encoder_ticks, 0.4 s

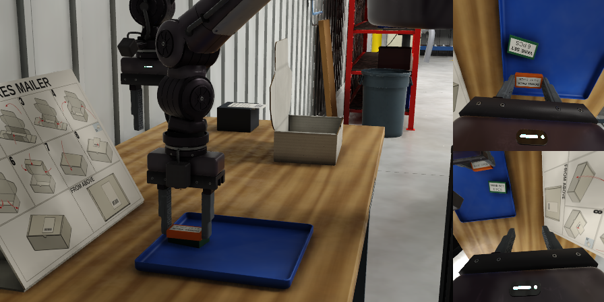R joints 103 18 -124 84 -61 15 96, 532 -107 180, 0 0 -100, 86 -51 0, 57. L joints 85 15 -123 74 -55 3 33, 510 92 53, 1 0 -100, -87 49 -1, 55. Torso joints 836. Base. Camera 659 1009 400, -22 -95 -23, -97 22 0
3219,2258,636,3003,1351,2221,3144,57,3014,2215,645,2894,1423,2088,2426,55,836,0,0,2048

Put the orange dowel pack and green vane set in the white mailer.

3200,2197,607,2987,1396,2217,2999,57,3049,2370,670,2981,1388,2074,2520,47,838,0,0,2048
